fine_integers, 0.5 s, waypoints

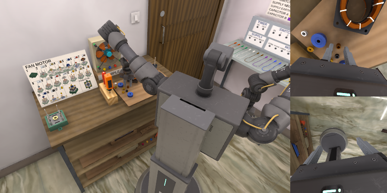R 342 -180 914, 0 0 -100, 0 -100 0, 110. L 253 609 864, 0 0 -100, 39 -92 0, 34. Base. Camera -587 -133 1762, 61 42 -67, 58 -81 2
34192,-17983,91436,-31395,2,-16,11000,25307,60926,86385,30782,6255,6,3417,0,0,0

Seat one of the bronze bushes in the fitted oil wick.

34187,-17994,91439,-31393,2,-18,11000,25261,60929,85555,30791,6253,24,3417,-26,-1,-1
